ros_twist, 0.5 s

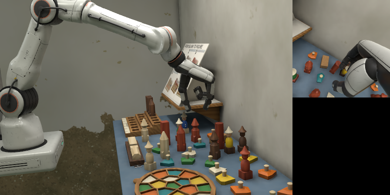R 721 -102 177, -1 16 -99, 100 5 0, 26, tips 21 34 176, 21 100 178, 9 61 105, -14 57 93, -30 56 85. Base. Camera 398 -1310 433, 11 98 -17, 99 -12 -8

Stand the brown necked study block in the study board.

twist: {linear: {x: 0.056, y: -0.166, z: -0.058}, angular: {x: 0.05, y: 0.01, z: 0.02}}
gripper: {position: 0.025}
thumb: {thumb_x: 0.000, thumb_y: 0.000, thumb_z: 0.000}
index: {index_x: 0.000, index_y: 0.000, index_z: 0.000}
middle: {middle_x: 0.000, middle_y: 0.000, middle_z: 0.000}
ring: {ring_x: 0.000, ring_y: 0.000, ring_z: 0.000}
little: {little_x: 0.000, little_y: 0.000, little_z: 0.000}
cmd_vel: {linear: {x: 0.000, y: 0.000}, angular: {z: 0.000}}
